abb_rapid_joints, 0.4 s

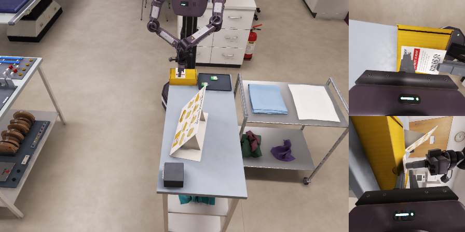R joints 10 17 -84 80 70 -11 -61, 452 -13 904, 98 11 -14, 14 2 99, 12. L joints 69 3 -89 49 -71 -12 50, 544 -10 899, 1 -10 -100, -99 -12 0, 0. Torso joints 860. Base. Camera 2168 169 2181, -68 -9 -73, -14 99 1
T_ROB_R: MoveAbsJ [9.6,17.2,-84.2,79.8,70.2,-11.2,-61.2], vmax, fine, tool0;
T_ROB_R: g_MoveTo 12.1;
T_ROB_L: MoveAbsJ [69.0,3.0,-89.4,49.1,-70.9,-11.9,49.7], vmax, fine, tool0;
T_ROB_L: g_MoveTo 0.0;
Set_torso [860.1];
Set_base [0.0,0.0,0.0];

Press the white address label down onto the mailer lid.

T_ROB_R: MoveAbsJ [7.6,18.6,-85.2,82.8,72.4,-10.3,-63.2], vmax, fine, tool0;
T_ROB_L: MoveAbsJ [68.3,2.7,-89.8,48.0,-70.0,-11.6,48.9], vmax, fine, tool0;
T_ROB_L: g_MoveTo 0.2;
Set_torso [859.3];
Set_base [0.2,-0.1,0.0];
